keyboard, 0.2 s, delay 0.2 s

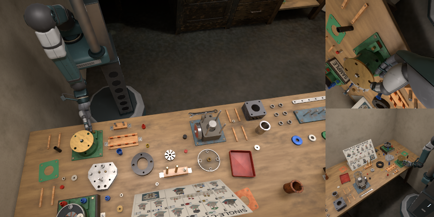R -393 925 406, 37 0 -93, -13 99 -5, 24, tips 16 28 124, 21 66 125, 4 67 125. Base. Camera 1014, -1 87 49, 100 1 0

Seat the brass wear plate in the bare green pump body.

> d2 s7 x12 thumb 1 7 -2 index 0 -4 -2 middle 0 -1 -1
